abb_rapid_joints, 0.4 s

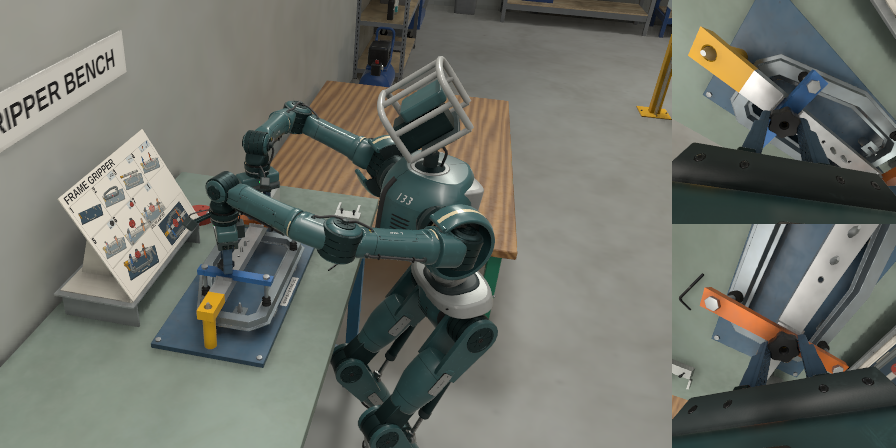R joints 110 47 -94 105 -74 97 -45, 434 -199 168, 0 0 -100, 97 23 0, 38. L joints 103 4 -90 52 -81 99 45, 564 25 168, 0 1 -100, -6 -100 -1, 38. Torso joints 334. Base. Camera 779 1351 1086, -30 -80 -51, -95 32 5
T_ROB_R: MoveAbsJ [110.2,47.1,-94.3,105.0,-73.9,96.7,-45.1], vmax, fine, tool0;
T_ROB_R: g_MoveTo 38.5;
T_ROB_L: MoveAbsJ [102.6,4.1,-89.7,51.8,-81.1,99.2,45.0], vmax, fine, tool0;
T_ROB_L: g_MoveTo 38.5;
Set_torso [334.3];
Set_base [0.0,0.0,0.0];

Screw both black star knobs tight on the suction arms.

T_ROB_R: MoveAbsJ [113.3,46.9,-98.4,105.1,-72.3,94.5,3.9], vmax, fine, tool0;
T_ROB_R: g_MoveTo 0.8;
T_ROB_L: MoveAbsJ [101.9,3.6,-88.2,51.0,-82.8,99.8,-5.3], vmax, fine, tool0;
T_ROB_L: g_MoveTo 29.1;
Set_base [0.1,0.1,0.0];
